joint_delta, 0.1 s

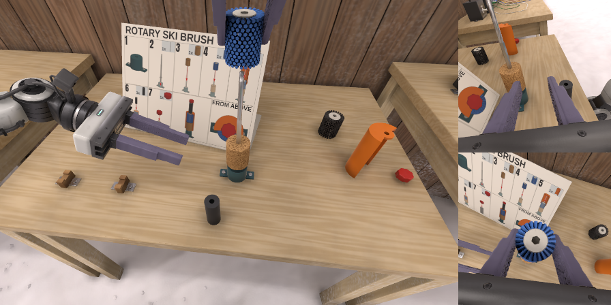R joints 126 12 -89 91 -87 86 -109, 502 25 357, 55 9 -83, 16 -99 0, 54. L joints 70 68 -81 100 -30 58 94, 436 142 158, -1 -93 -37, -100 1 0, 45. Torso joints 259. Camera 148 8 486, 66 7 -75, 11 -99 0

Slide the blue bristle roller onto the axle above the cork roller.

R498501499503498499503490
